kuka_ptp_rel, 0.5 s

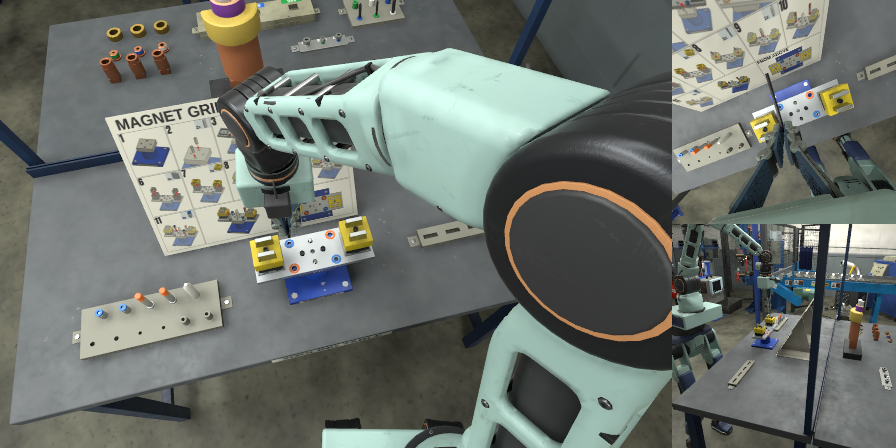R joints -3 18 34 113 -14 50 38, 399 230 212, 4 1 -100, 12 -99 -1, 4. Torso joints 431. Base. Camera 87 145 824, 46 1 -89, 1 -100 0

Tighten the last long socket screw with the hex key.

PTP_REL {A1 13.68, A2 -6.21, A3 -2.55, A4 9.72, A5 3.59, A6 -10.63, A7 -23.45}
GRIP(0.0)
